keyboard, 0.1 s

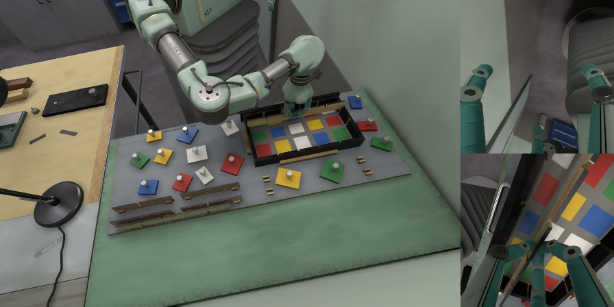R 159 598 517, 1 100 2, 14 2 -99, 1, tips 0 -11 146, 7 5 144, -3 5 145. L 140 326 817, 16 92 37, -56 39 -73, 142, tips 0 82 147, 71 -41 147, -71 -41 147. Base. Camera 679, -9 85 52, 99 11 0

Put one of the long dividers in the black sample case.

R> f2 z27
